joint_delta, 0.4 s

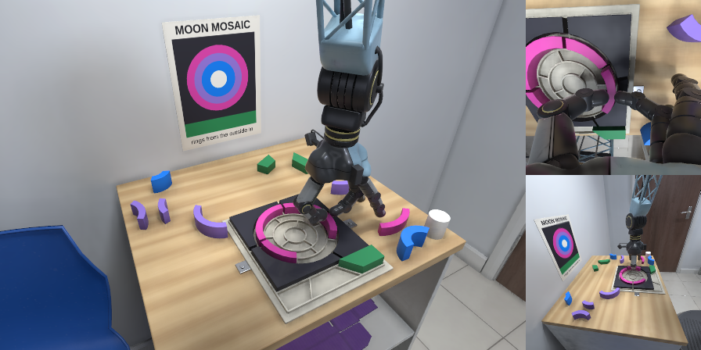R joints -12 44 -23 120 44 24 37, 606 -72 36, 1 1 -100, 9 -100 -1, 7, tips 0 -19 158, 30 103 172, 0 11 160, -30 108 170. Torso joints 530. Base. Camera 161 209 470, 80 -25 -55, -30 -95 -1

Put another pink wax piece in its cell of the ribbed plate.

R505504506499504494496493t500502499i500500500m500495497r500500500
